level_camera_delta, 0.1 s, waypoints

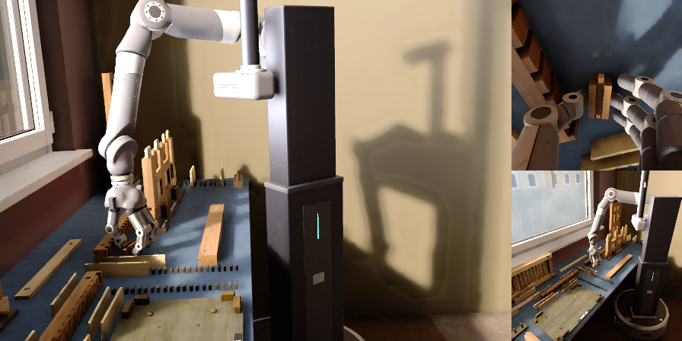R -382 495 1383, 3 100 -1, 94 -3 -33, 24, tips 0 -21 179, 30 38 178, 0 27 178, -30 38 178. Base. Camera 529, -1 21 98, 100 4 0

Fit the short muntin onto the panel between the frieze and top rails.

R500470500500500500486t500511497i500500500m500483494r500500500 B500500500
